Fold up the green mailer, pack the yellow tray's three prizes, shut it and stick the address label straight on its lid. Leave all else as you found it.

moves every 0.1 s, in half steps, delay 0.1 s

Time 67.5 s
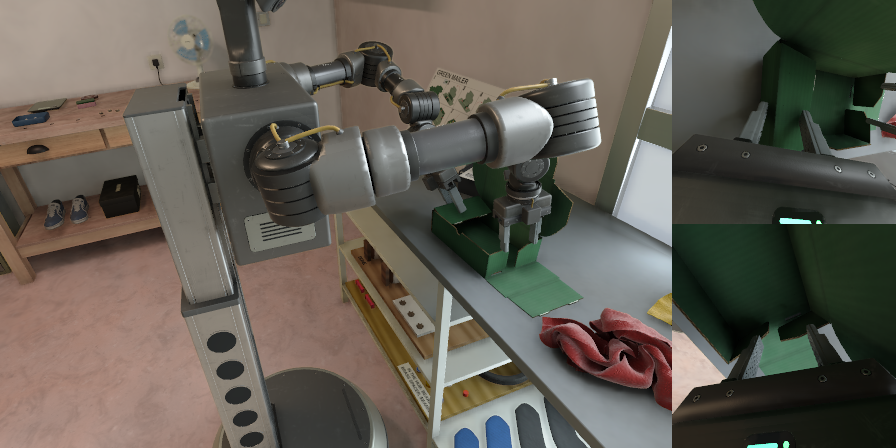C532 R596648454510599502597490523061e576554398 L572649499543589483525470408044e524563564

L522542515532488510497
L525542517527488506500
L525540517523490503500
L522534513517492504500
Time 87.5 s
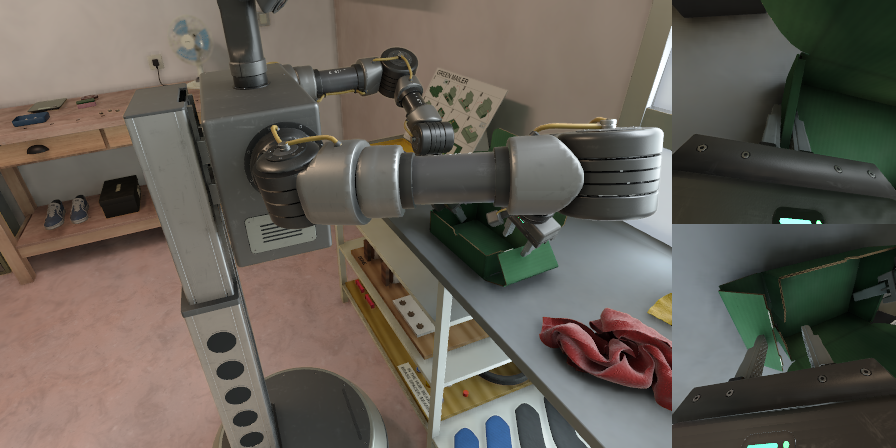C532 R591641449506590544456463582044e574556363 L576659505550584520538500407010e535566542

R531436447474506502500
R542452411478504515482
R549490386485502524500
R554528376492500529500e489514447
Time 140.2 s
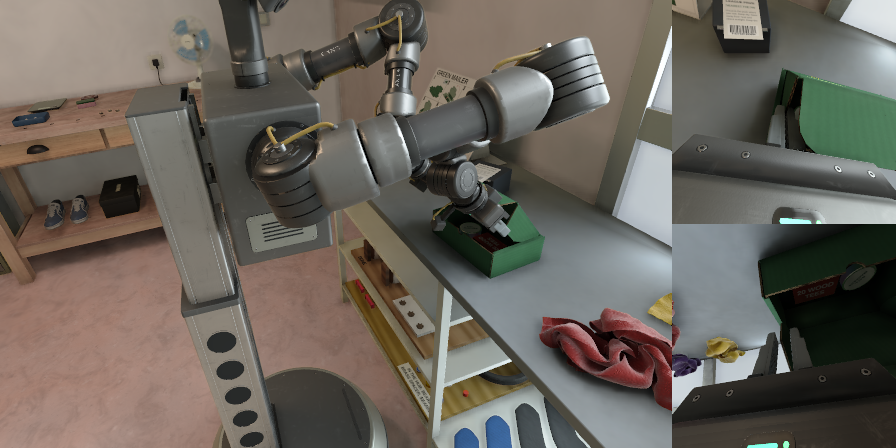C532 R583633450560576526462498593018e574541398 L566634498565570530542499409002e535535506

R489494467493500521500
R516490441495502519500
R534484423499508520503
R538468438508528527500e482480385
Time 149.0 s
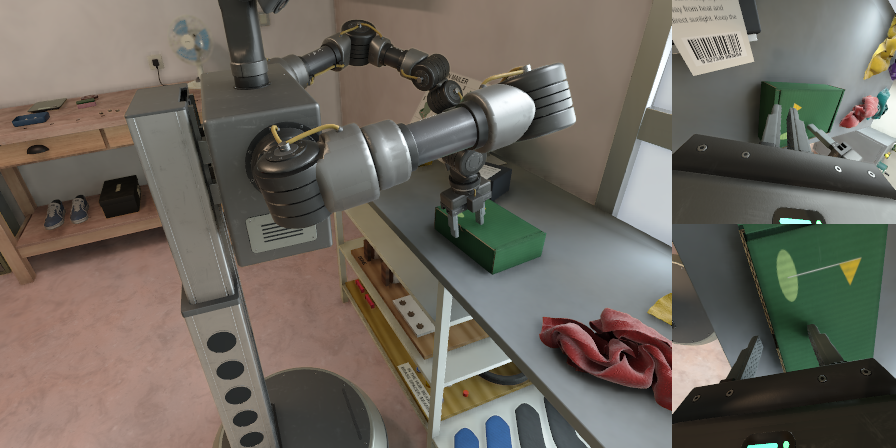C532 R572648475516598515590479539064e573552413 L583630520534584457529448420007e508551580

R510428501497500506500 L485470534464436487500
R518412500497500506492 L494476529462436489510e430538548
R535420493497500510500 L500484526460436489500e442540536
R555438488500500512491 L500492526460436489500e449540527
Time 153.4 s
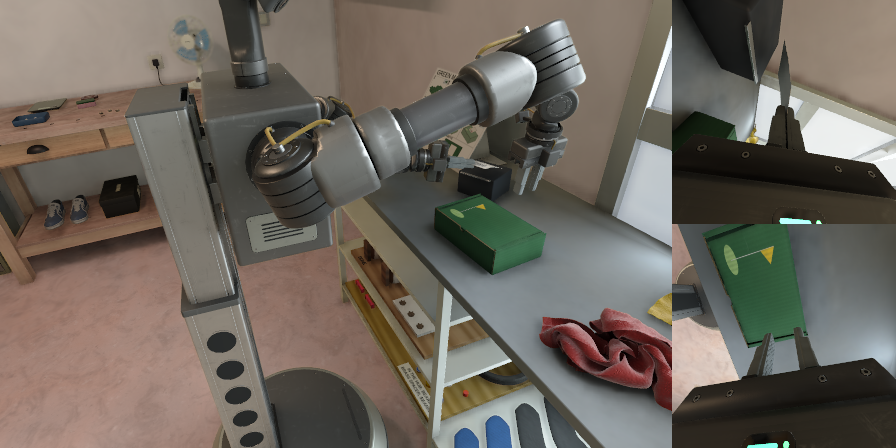C532 R601620469494599513592501540028e571537409 L588630528599515499515402512000e489606585

L483500375497520505500e542528454
L481502373497520505500e543532446
L481502375498520502500e543532444
L481502373498520502500e544530437
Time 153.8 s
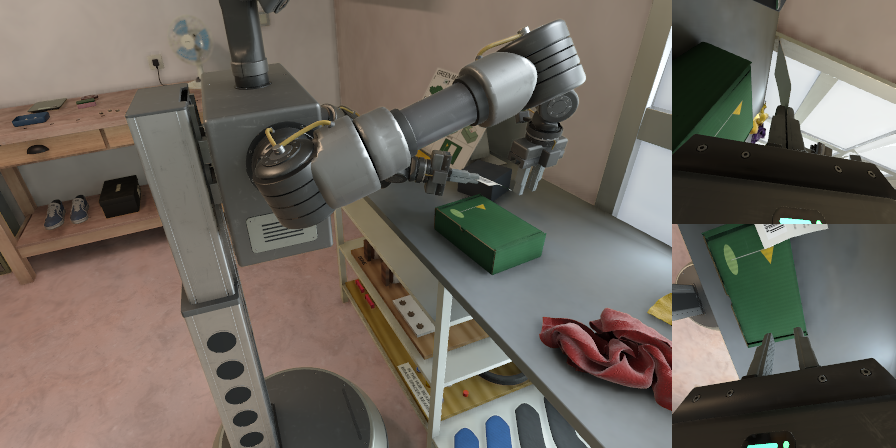C532 R601620469494599513592501540028e570538409 L585630503597518486520403512000e497611576

L481500377497518505500e542528436
L484500395497516505500e535522443
L487500417498514502500e526514456
L491502453
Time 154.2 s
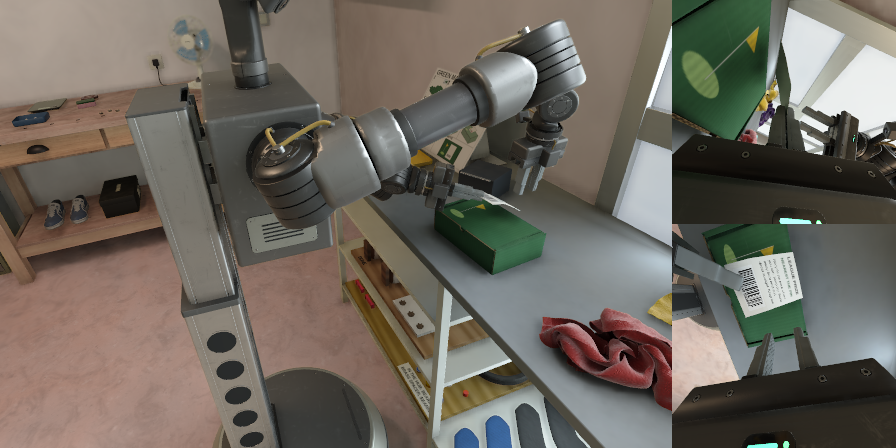C532 R601620469494599513592501540028e570537410 L582630481595520475523403511000e506617564

hold
hold
hold
hold
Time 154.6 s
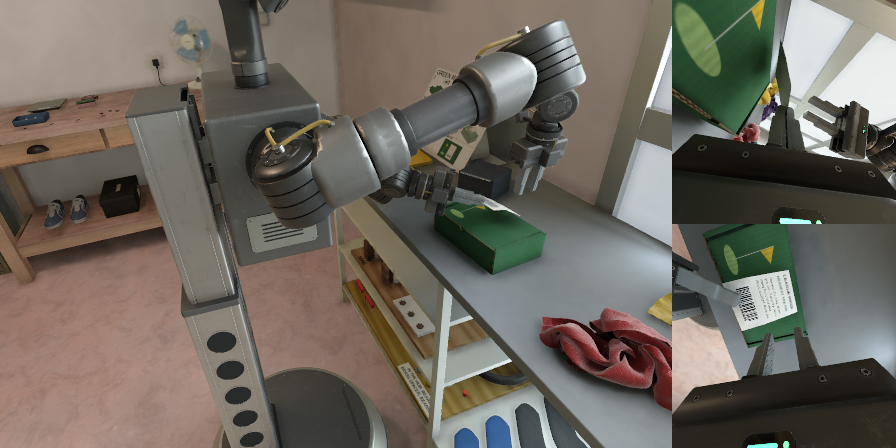C532 R601620469494599513592501540028e570537409 L581630476594520472524403510000e507618561

L498508498
R498502502 L496520499
R495514511 L492532497500500502500
R489530524 L490536497498500502500
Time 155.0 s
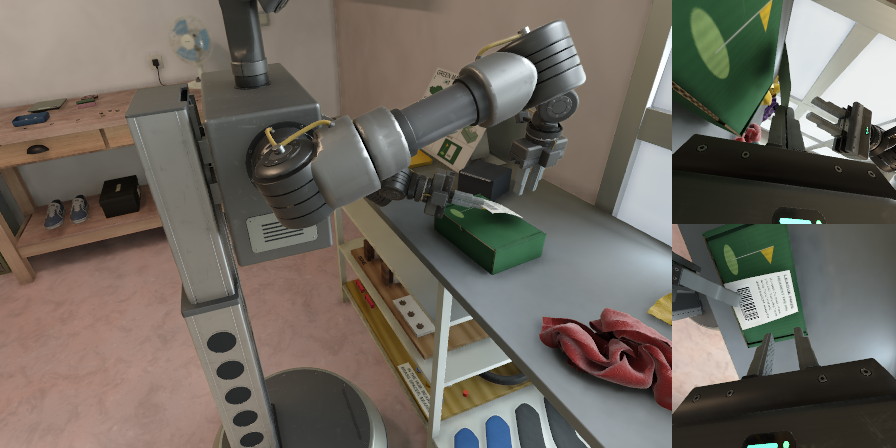C532 R600620470494599513592501540028e570538410 L580633476594520472524403510000e507619560

R483550537500498500500 L490536497497500506500
R480560545 L492532497495498509500
R480566543500498500500 L492526499495498511500
R483568537500498500500 L491524495495500509500e500498502
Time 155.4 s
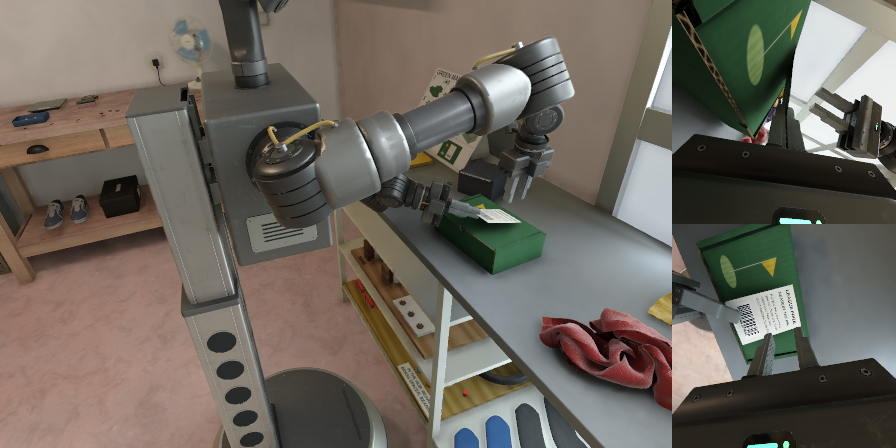C532 R597630477494599512591501541028e571543415 L579639476593524472528405513000e504622559

R485566524 L494520497
R490564514 L495516497
R495550505 L498508498500500502500
R498536500 L500500500500500502512
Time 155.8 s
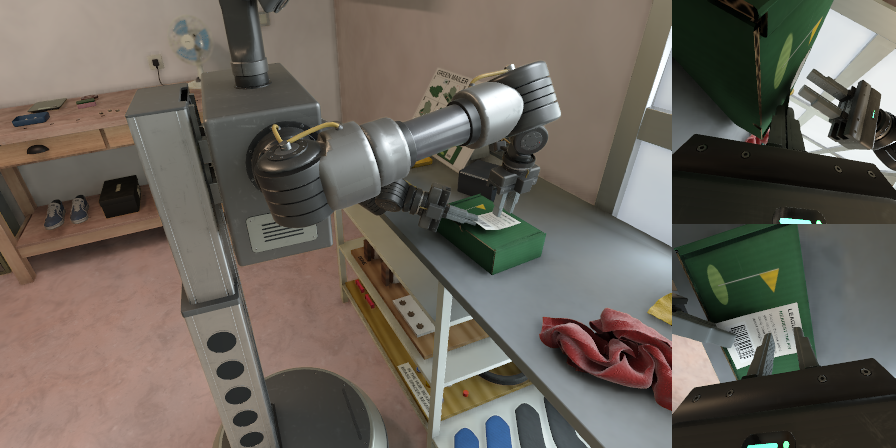C532 R595643481493599512591501541028e570553421 L577643475592526472531406514000e504623559

R500522500 L500494500
R498518500 L500492500
R500518500 L498496498
hold
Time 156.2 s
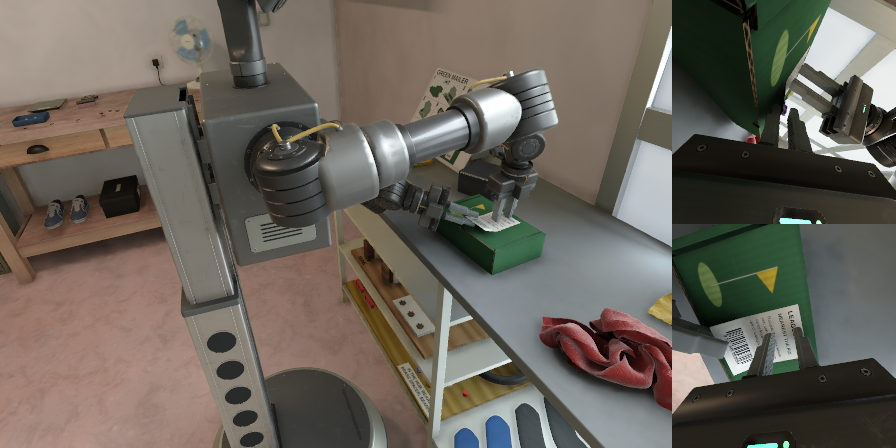C532 R595646481494599513591500541028e571556421 L577642475592526472531406514012e504622559

R500518500
hold
hold
hold
hold
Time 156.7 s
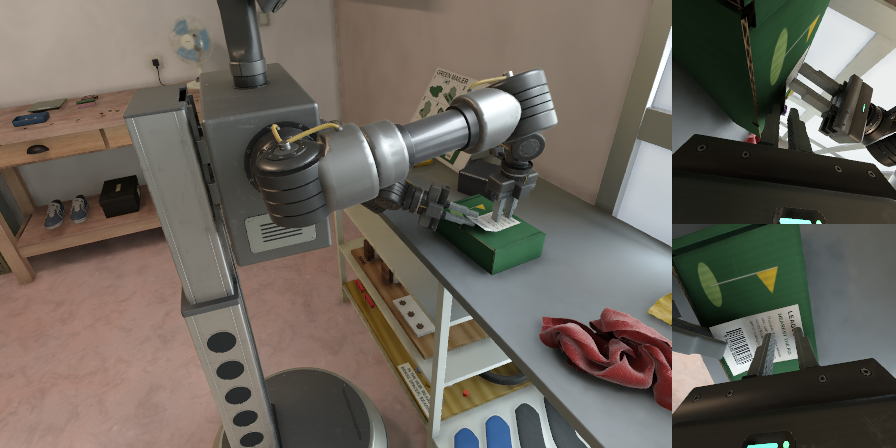C532 R595646481494599512591500541028e571556421 L577642475592527472531406514012e504622559

hold
hold
L506502503
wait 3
L491498505
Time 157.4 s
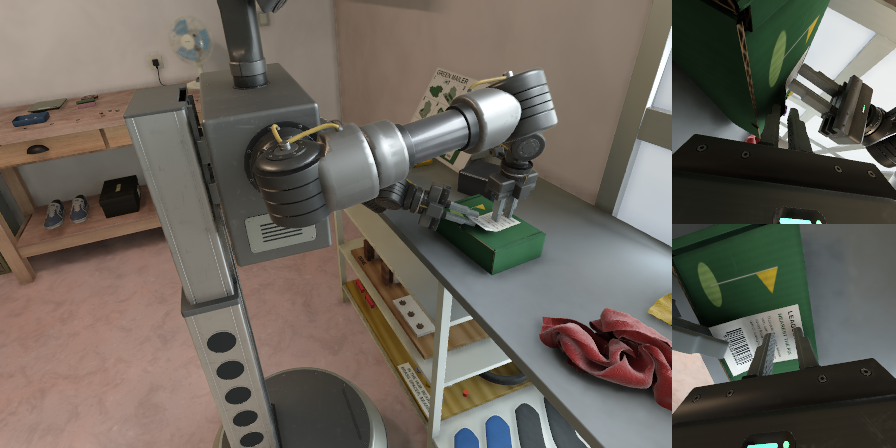C532 R595646481494599512591500541028e571556421 L577642475592527472531406514012e504622560

L477494509
L462490517
R500516500 L455486528500500500509
R500506500 L457480552e464490549
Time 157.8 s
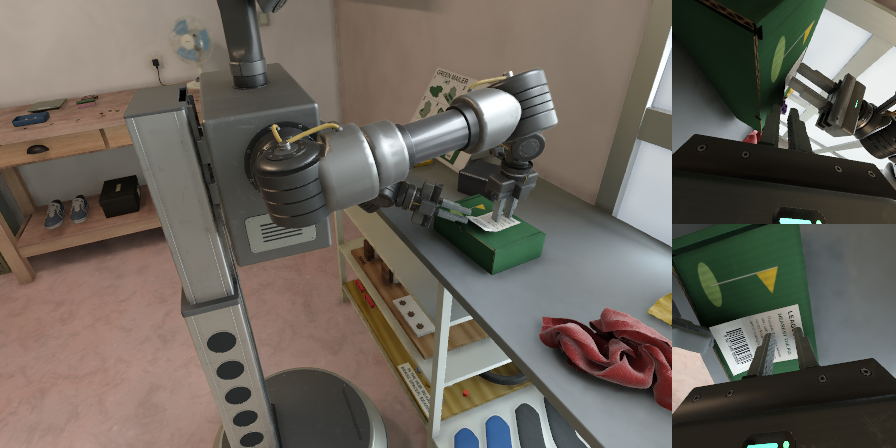C532 R595646481494599512591500541028e571556421 L572640477592527472531406514012e502624561

R498492500 L464474574498500502527
R492474497 L472460589495500509500
R481460493 L474448588492500515523
R459470481e507466465 L474436590490500517500
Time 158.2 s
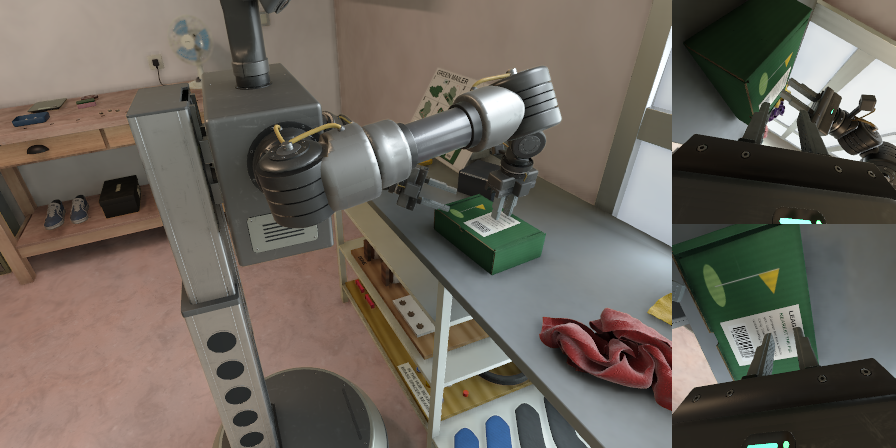C532 R594643481494599512591501541028e571554420 L565634492591530471535408516046e494617574

R446490473 L478438586491500519517e470310601
R448514473 L480448577493500519500e462322578
R461526481 L485462565494500517500
R479534491 L491480538
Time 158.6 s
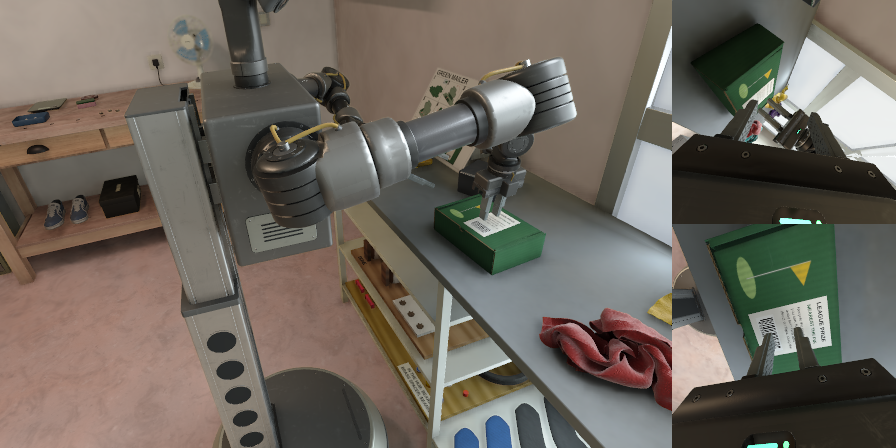C532 R584642477494599512591500541028e573550413 L560623508587538469545413521071e488585593

R492534497 L498492516499500506500
R498528500
R500518500
R500520498
